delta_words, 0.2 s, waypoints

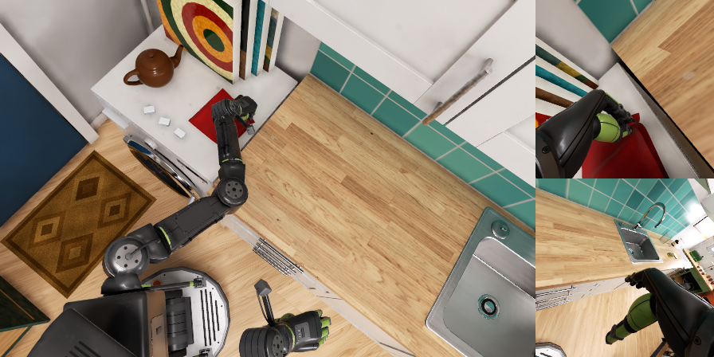R 160 885 -77, 0 100 0, 99 0 14, 96, tips 15 -12 123, 21 106 124, 4 106 125, -13 107 122, -28 104 102. L 43 1206 610, 1 100 3, -65 3 -76, 0, tips 13 -38 125, 24 -50 126, 6 -50 126, -9 -41 57, -21 -41 52. Camera 2083, 10 95 29, 99 -10 0

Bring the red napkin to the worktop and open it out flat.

R left 1 up 1 near 1 tipaway 0 L left 2 up 15 near 3 cw 1 open 1t504478492i497510496m499509495r499499499l500500500
